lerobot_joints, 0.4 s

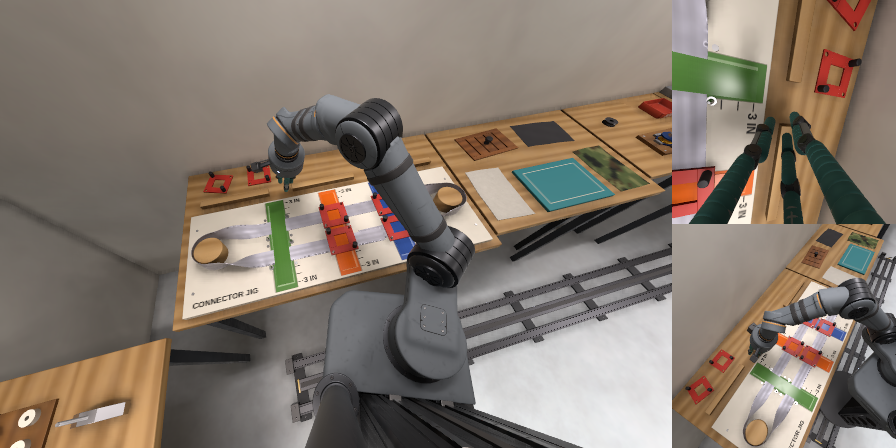R joints 10 -66 41 80 -18 46 65, 530 404 58, 24 25 -94, 25 92 31, 28. Torso joints 670. Base. Camera 8 175 670, 52 5 -86, 9 -100 0
{"j1.pos": 9.8, "j2.pos": -65.5, "j3.pos": 40.7, "j4.pos": 79.9, "j5.pos": -17.7, "j6.pos": 45.9, "j7.pos": 64.6, "grip.pos": 22, "t1.pos": 669.7, "forward.pos": 0.0, "left.pos": 0.0, "turn_left.pos": 0.0}

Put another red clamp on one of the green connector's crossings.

{"j1.pos": -10.1, "j2.pos": -44.5, "j3.pos": 53.5, "j4.pos": 56.6, "j5.pos": -25.7, "j6.pos": 57.8, "j7.pos": 48.9, "grip.pos": 22, "t1.pos": 669.7, "forward.pos": 0.0, "left.pos": 0.1, "turn_left.pos": 0.0}
